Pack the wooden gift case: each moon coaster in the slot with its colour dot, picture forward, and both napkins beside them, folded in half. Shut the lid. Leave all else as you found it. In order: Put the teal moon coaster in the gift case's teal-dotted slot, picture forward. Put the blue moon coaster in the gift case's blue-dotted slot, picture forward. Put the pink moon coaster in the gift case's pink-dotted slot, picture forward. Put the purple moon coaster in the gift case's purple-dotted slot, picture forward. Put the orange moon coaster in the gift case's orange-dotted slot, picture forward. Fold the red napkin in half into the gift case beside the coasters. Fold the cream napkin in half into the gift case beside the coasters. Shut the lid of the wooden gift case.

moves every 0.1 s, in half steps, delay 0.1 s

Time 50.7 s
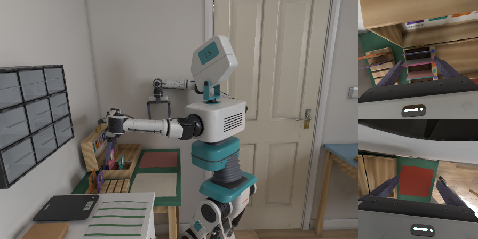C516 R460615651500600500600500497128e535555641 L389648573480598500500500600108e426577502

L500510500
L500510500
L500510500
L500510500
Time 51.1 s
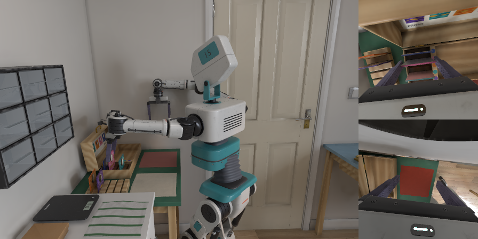C516 R460615651500600500600500497128e535555641 L389650573480598500500500600108e425578502

L500510500
L500510500
L502510501
L502510501
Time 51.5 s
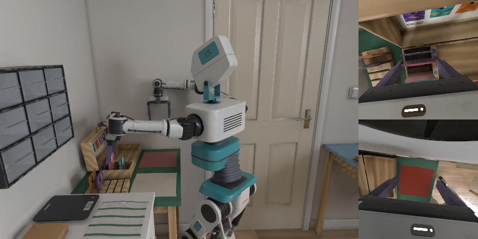C516 R460615651500600500600500497128e535555641 L389653573480598499500500600108e425579502

L500510500
L500510500
L500510500e501498498
L500510500e501498498
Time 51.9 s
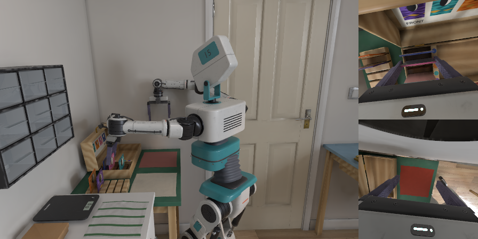C516 R460615651500600500600500497128e535555641 L389655573480598500500500600108e425579502

L500506500e500500500
hold
L500500500
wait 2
L500500500500500500510
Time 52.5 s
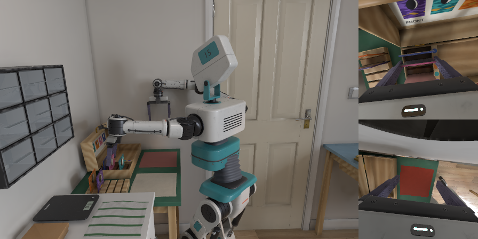C516 R460615651500600500600500497128e535555641 L389656573480598500500500600108e425579502

hold
hold
hold
hold
hold
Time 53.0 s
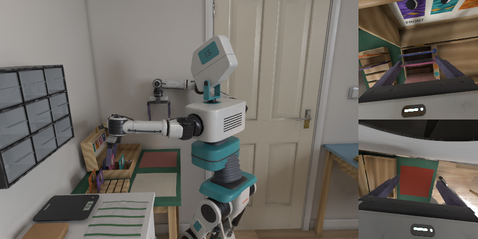C516 R460615651500600500600500497128e535555641 L389656573480598500500500600118e425579502

hold
hold
hold
L500478500500500500510
